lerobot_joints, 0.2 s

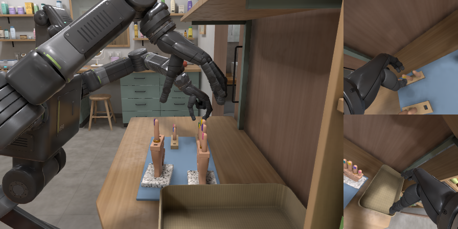R joints 126 57 -76 91 -96 95 -146, 531 -296 343, 1 -1 -100, 100 -1 1, 96, tips 15 -12 123, 21 106 124, 4 106 125, -13 107 122, -28 104 102. L joints 122 39 -105 102 72 -73 72, 580 181 145, 0 0 -100, -99 -11 0, 28, tips 15 -26 124, 23 -68 125, 6 -68 125, -10 -40 66, -21 -39 59. Torso joints 185. Camera 513 -839 475, -4 95 -30, 100 4 -1
{"right_j1.pos": 125.9, "right_j2.pos": 56.6, "right_j3.pos": -76.0, "right_j4.pos": 90.7, "right_j5.pos": -95.5, "right_j6.pos": 94.9, "right_j7.pos": -146.2, "right_grip.pos": 100, "right_thumb_x.pos": 14.9, "right_thumb_y.pos": -12.0, "right_thumb_z.pos": 123.1, "right_index_x.pos": 21.1, "right_index_y.pos": 105.7, "right_index_z.pos": 124.2, "right_middle_x.pos": 3.9, "right_middle_y.pos": 106.3, "right_middle_z.pos": 125.3, "right_ring_x.pos": -12.5, "right_ring_y.pos": 106.7, "right_ring_z.pos": 121.6, "right_little_x.pos": -28.2, "right_little_y.pos": 104.4, "right_little_z.pos": 102.2, "left_j1.pos": 122.3, "left_j2.pos": 38.7, "left_j3.pos": -105.4, "left_j4.pos": 101.7, "left_j5.pos": 71.6, "left_j6.pos": -73.3, "left_j7.pos": 72.5, "left_grip.pos": 29, "left_thumb_x.pos": 15.3, "left_thumb_y.pos": -25.8, "left_thumb_z.pos": 124.3, "left_index_x.pos": 23.4, "left_index_y.pos": -68.3, "left_index_z.pos": 125.4, "left_middle_x.pos": 6.4, "left_middle_y.pos": -68.4, "left_middle_z.pos": 125.0, "left_ring_x.pos": -10.0, "left_ring_y.pos": -40.3, "left_ring_z.pos": 66.1, "left_little_x.pos": -21.1, "left_little_y.pos": -39.0, "left_little_z.pos": 59.5, "t1.pos": 184.7}

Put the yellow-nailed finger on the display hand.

{"right_j1.pos": 125.9, "right_j2.pos": 56.7, "right_j3.pos": -76.0, "right_j4.pos": 90.7, "right_j5.pos": -95.5, "right_j6.pos": 94.9, "right_j7.pos": -146.2, "right_grip.pos": 100, "right_thumb_x.pos": 14.9, "right_thumb_y.pos": -12.0, "right_thumb_z.pos": 123.1, "right_index_x.pos": 21.1, "right_index_y.pos": 105.7, "right_index_z.pos": 124.2, "right_middle_x.pos": 3.9, "right_middle_y.pos": 106.3, "right_middle_z.pos": 125.3, "right_ring_x.pos": -12.6, "right_ring_y.pos": 106.7, "right_ring_z.pos": 121.6, "right_little_x.pos": -28.2, "right_little_y.pos": 104.4, "right_little_z.pos": 102.2, "left_j1.pos": 121.2, "left_j2.pos": 39.9, "left_j3.pos": -105.7, "left_j4.pos": 100.7, "left_j5.pos": 70.5, "left_j6.pos": -71.9, "left_j7.pos": 70.9, "left_grip.pos": 29, "left_thumb_x.pos": 15.2, "left_thumb_y.pos": -26.1, "left_thumb_z.pos": 124.3, "left_index_x.pos": 23.4, "left_index_y.pos": -68.4, "left_index_z.pos": 125.4, "left_middle_x.pos": 5.6, "left_middle_y.pos": -68.4, "left_middle_z.pos": 125.1, "left_ring_x.pos": -10.2, "left_ring_y.pos": -40.9, "left_ring_z.pos": 65.8, "left_little_x.pos": -20.8, "left_little_y.pos": -39.0, "left_little_z.pos": 59.5, "t1.pos": 184.7}
